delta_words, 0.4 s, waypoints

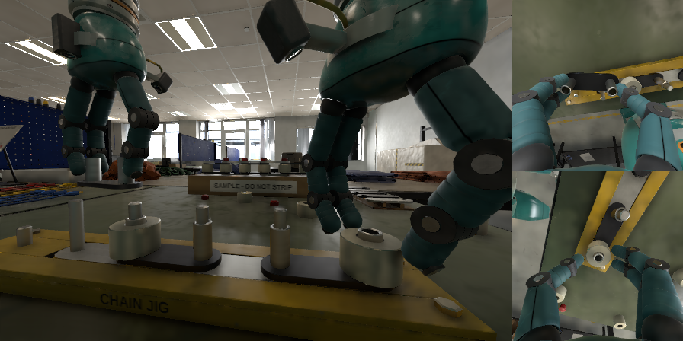R 82 43 125, -1 100 1, -32 -1 95, 40, tips 0 -29 145, 12 28 146, -12 28 146. L -163 0 208, 0 100 2, 92 1 -40, 66, tips 0 34 146, 12 -50 146, -12 -49 146. Base. Camera 101, 0 5 100, 100 0 0

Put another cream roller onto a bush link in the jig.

R right 51 up 18 away 31 tipaway 0 open 4t500498500i500502500m500502500 L left 24 up 4 near 36 ccw 13 close 15t500488498i500510500m500509500 B500500500
